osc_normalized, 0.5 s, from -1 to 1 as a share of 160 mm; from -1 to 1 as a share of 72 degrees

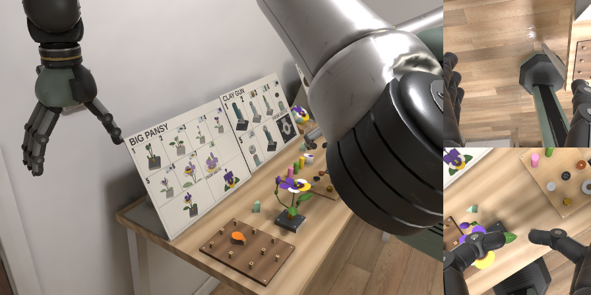R 468 -292 215, 44 -7 -89, -32 -94 -8, 23, tips 0 -22 129, 23 99 133, 0 20 131, -23 102 129. L 562 340 380, 0 0 -100, 0 -100 0, 126, tips 0 76 145, 23 -74 147, 0 -74 147, -23 -74 147. Base. Camera -13 533 667, 65 -61 -45, -67 -74 3

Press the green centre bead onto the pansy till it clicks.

[0.001, -0.071, 0.021, -0.012, -0.056, -0.006, 0.62, 0.000, 0.000, 0.000, 0.000, -0.007, 0.009, 0.000, 0.000, 0.000, 0.000, 0.000, 0.000, 0.002, -0.001, -0.001, 0.000, 0.000, 0.000, -1.00, 0.000, 0.000, 0.000, 0.000, 0.000, 0.000, 0.000, 0.000, 0.000, 0.000, 0.000, 0.000, 0.000, 0.000, 0.000]
